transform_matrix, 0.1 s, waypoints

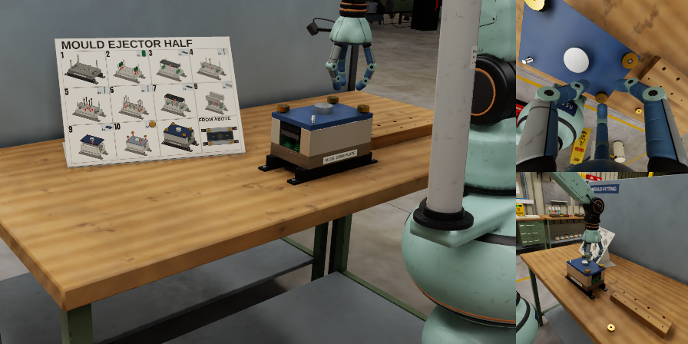R 392 -53 1096, -1 1 -100, 2 -100 -1, 43, tips 0 -29 147, 26 15 147, -25 15 147. Base. Camera -540 973 1380, 72 -60 -35, -63 -78 4
matrix: 1.000 0.019 -0.005 0.392 0.019 -1.000 0.005 -0.053 -0.005 -0.005 -1.000 1.096; gripper: 0.043; thumb: 0.000 -0.029 0.147; index: 0.026 0.015 0.147; middle: -0.025 0.015 0.147
base: 0.000 0.000 0.000

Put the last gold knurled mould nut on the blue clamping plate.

matrix: 0.981 0.192 -0.002 0.377 0.192 -0.981 -0.004 -0.105 -0.003 0.003 -1.000 1.096
